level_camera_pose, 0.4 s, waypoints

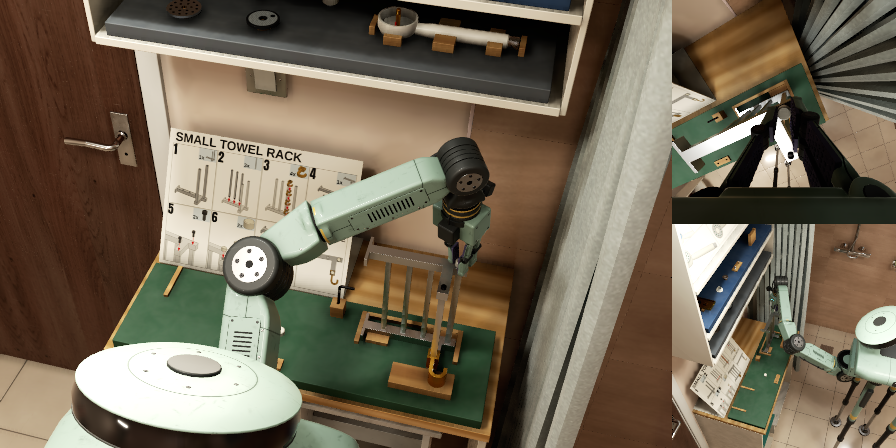R 235 1091 1053, 11 98 14, 76 1 -65, 16. Base. Camera 1375, 1 69 72, 100 -1 0
R559773513511598514576501435016 B500500500

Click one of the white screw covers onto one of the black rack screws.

R559773513511598514576501435030
